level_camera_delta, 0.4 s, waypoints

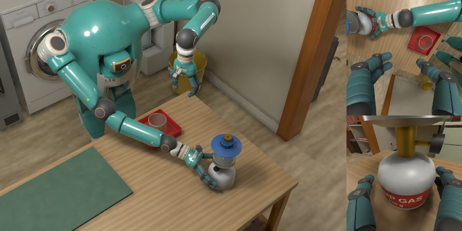R 224 1425 1083, 89 26 -39, -39 -2 -92, 126, tips 0 -73 146, 12 72 147, -12 72 147. L 72 1140 1259, 0 100 0, -85 0 53, 50, tips 0 34 146, 12 -33 147, -12 -33 147. Base. Camera 1469, 2 71 70, 100 -3 0

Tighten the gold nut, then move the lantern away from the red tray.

R437473520500500500499t500501499i500500500m500501500 L500500500500500500501t500500500i500500500m500500500 B500500500
